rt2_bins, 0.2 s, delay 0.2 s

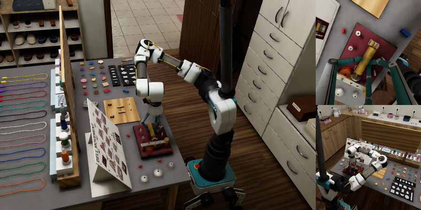R 436 -41 70, 0 0 -100, -100 0 0, 14, tips 0 -29 199, 4 4 198, -4 4 199. Base. Camera 758 982 1228, -23 -71 -67, -96 26 6

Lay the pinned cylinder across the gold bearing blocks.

0 128 128 125 128 128 128 224 128 128 128 128 128 128 128 128 128 128 128 128
